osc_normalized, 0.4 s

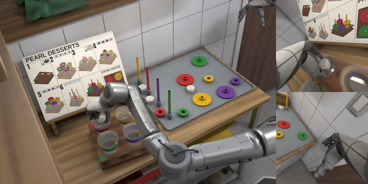R 675 -272 246, 0 0 -100, 94 34 0, 104, tips 9 -10 133, 25 112 135, 6 113 135, -11 113 131. L 662 666 136, 5 -5 -100, -76 -64 0, 27, tips 13 -19 134, 16 -77 135, 7 -48 74, -11 -44 66. Base. Camera -221 953 1112, 64 -36 -68, -55 -83 -8

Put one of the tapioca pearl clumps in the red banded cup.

[0.000, 0.000, 0.000, 0.000, 0.000, 0.000, -1.00, 0.000, 0.000, 0.000, 0.000, 0.000, 0.000, 0.000, 0.000, 0.000, 0.000, 0.000, 0.000, -0.002, -0.001, -0.025, 0.000, 0.000, 0.000, 0.76, 0.000, 0.000, 0.000, 0.000, 0.000, 0.000, 0.000, 0.000, 0.000, 0.000, 0.000, 0.000, 0.000, 0.000, 0.000]
